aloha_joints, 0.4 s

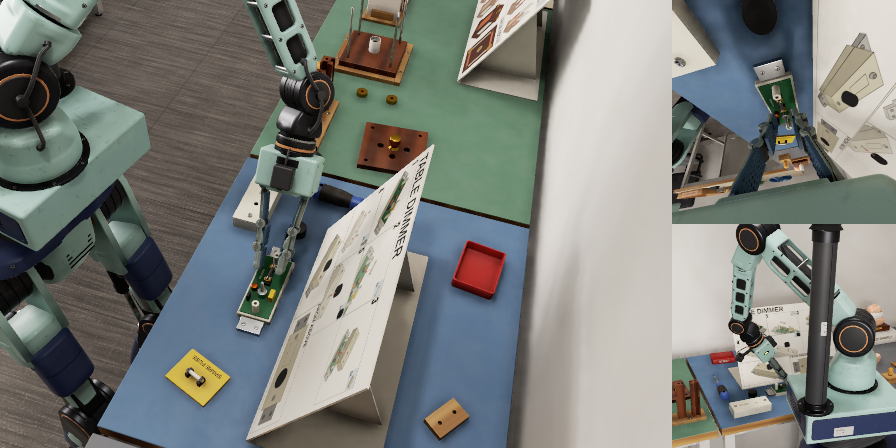R joints -63 44 -26 119 -19 40 -45, 375 108 912, 11 -56 -82, 98 20 -1, 25. Torso joints 430. Base. Camera 710 -442 1750, -25 61 -76, 89 46 7
[-1.096, 0.767, -0.462, 2.083, -0.332, 0.694, -0.779, 0.18, 0.430, 0.000, 0.000, 0.000]

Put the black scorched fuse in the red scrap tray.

[-1.089, 0.810, -0.451, 2.078, -0.329, 0.660, -0.763, 0.18, 0.430, 0.000, 0.000, 0.000]
